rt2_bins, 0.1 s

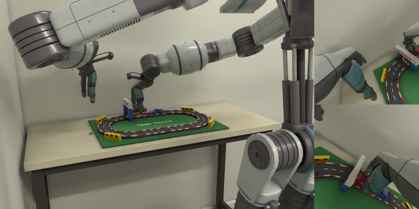R 675 247 47, 2 0 -100, 100 3 2, 25, tips 21 34 153, 30 79 154, 6 79 154. L 640 482 137, 1 1 -100, -100 -4 -1, 111, tips 21 8 153, 30 -123 155, 6 -124 155. Base. Camera -653 627 418, 91 -33 -25, -34 -94 -1

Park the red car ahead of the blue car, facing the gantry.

0 127 128 125 126 128 130 234 128 128 128 128 128 128 128 128 128 128 128 128 128 128 128 16 128 128 128 128 128 128 128 128 128 128 128 128
